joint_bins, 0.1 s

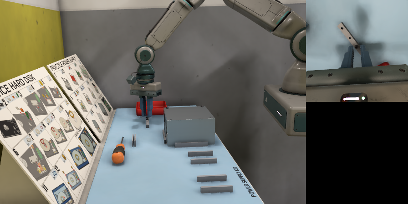R joints 14 50 18 93 -22 41 -55, 618 -13 49, 0 0 -100, 94 -34 0, 15. Torso joints 548. Base. Camera 422 1097 369, 15 -96 -24, -99 -14 -3

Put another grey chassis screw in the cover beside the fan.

128 130 127 128 128 127 128 35 128 128 128 128
